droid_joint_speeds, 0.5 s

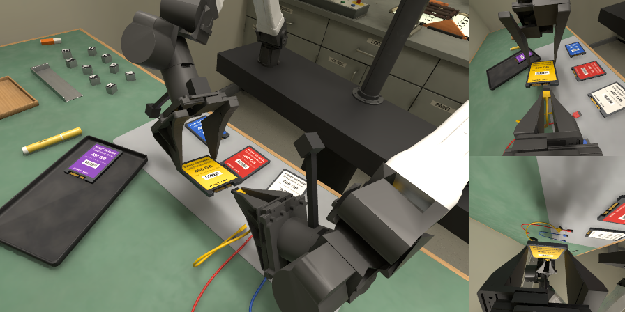R joints 20 40 76 31 48 -57, 535 -31 109, 14 77 -62, -99 6 -15, 69. L joints 6 49 74 44 32 95, 529 85 124, 3 -85 -52, -99 5 -14, 13. Camera 750 266 477, -52 -50 -69, -75 65 10

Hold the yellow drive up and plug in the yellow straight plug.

[0.00, 0.00, 0.00, 0.00, 0.00, 0.00, 0.21, 0.00, 0.00, 0.00, 0.00, 0.00, 0.00, 0.96]
